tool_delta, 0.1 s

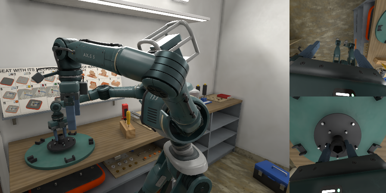R -532 538 1029, 2 100 0, 63 -2 78, 43. L -218 206 520, 0 100 0, -25 0 97, 110. Base. Camera 1408, 0 25 97, 100 -1 0

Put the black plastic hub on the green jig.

R500500504500500500490 L500500500 B500500500
